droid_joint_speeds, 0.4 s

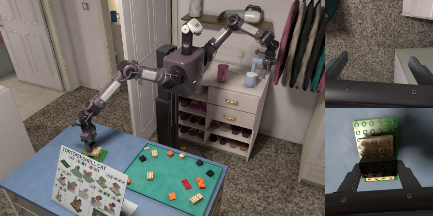R joints 40 131 -134 71 -7 49 36, -197 -705 920, 0 0 -100, -37 93 0, 62. L joints -30 147 32 89 -78 47 125, 491 322 1138, 0 0 -100, 0 100 0, 110. Torso joints 709. Base. Camera 883 -1458 2036, -48 67 -57, 82 57 -3

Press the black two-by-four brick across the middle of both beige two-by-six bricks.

[0.08, -0.06, -0.06, -0.05, 0.00, -0.01, -0.01, 0.52, 0.00, 0.00, 0.00, 0.00, 0.00, 0.00, 0.00, 0.00, 0.000, 0.000, 0.000, 0.000]
